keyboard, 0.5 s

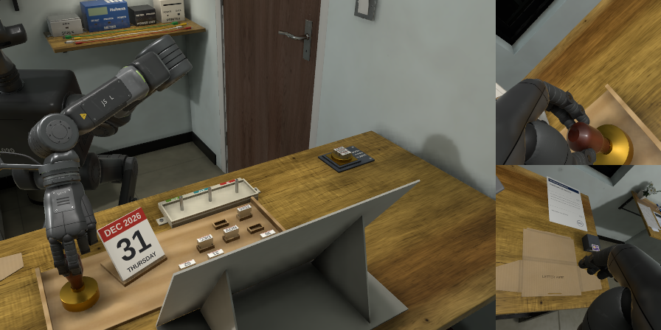R -610 332 748, 0 100 0, -2 0 -100, 96, tips 15 -12 123, 21 106 124, 4 106 125, -13 107 122, -28 104 102. L -315 553 574, 0 100 0, -36 0 93, 25, tips 15 -26 124, 24 -66 126, 5 -66 125, -10 -40 58, -21 -40 53. Base. Camera 1475, 0 52 85, 100 0 0

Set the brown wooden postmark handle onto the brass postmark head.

L> r61 x15 ring 0 -1 -2
